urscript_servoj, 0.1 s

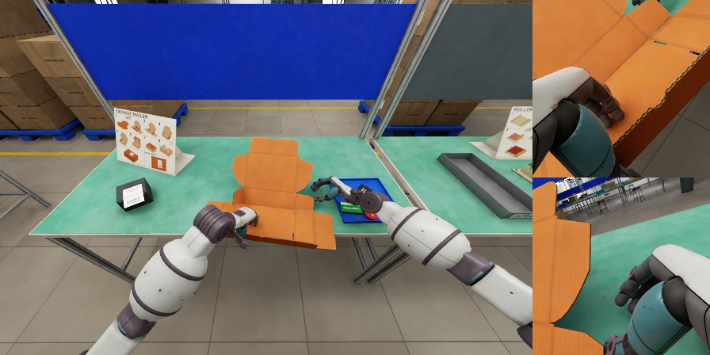R joints 38 53 -39 95 81 -21 30, 718 -236 40, 13 77 -62, 99 -12 6, 45, tips 21 25 154, 30 91 155, 5 91 154. L joints 22 26 -28 126 19 -79 14, 524 76 23, -1 0 -100, -89 45 1, 75, tips 21 -10 153, 30 -106 154, 6 -105 154. Torso joints 516. Base. Head 0 45. Camera 170 0 691, 71 0 -71, 0 -100 0
servoj([0.6626, 0.9179, -0.6873, 1.6525, 1.4220, -0.3633, 0.5237]) # right
rq_move(159) # right
set_thumb([0.021, 0.025, 0.154]) # right
set_index([0.030, 0.091, 0.155]) # right
set_middle([0.005, 0.091, 0.154]) # right
servoj([0.3887, 0.4580, -0.4885, 2.1961, 0.3360, -1.3739, 0.2397]) # left
rq_move(93) # left
set_thumb([0.021, -0.010, 0.153]) # left
set_index([0.030, -0.106, 0.154]) # left
set_middle([0.006, -0.105, 0.154]) # left
set_torso([0.516])
set_base([0.000, 0.000, 0.0000])
set_head([-0.0025, 0.7854])

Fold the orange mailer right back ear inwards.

servoj([0.6754, 0.8993, -0.6895, 1.6990, 1.3139, -0.4660, 0.7407]) # right
rq_move(158) # right
set_thumb([0.022, 0.025, 0.154]) # right
set_index([0.030, 0.090, 0.155]) # right
servoj([0.3929, 0.4556, -0.4918, 2.1818, 0.3427, -1.3812, 0.2378]) # left
rq_move(88) # left
set_thumb([0.021, -0.011, 0.153]) # left
set_middle([0.006, -0.112, 0.156]) # left
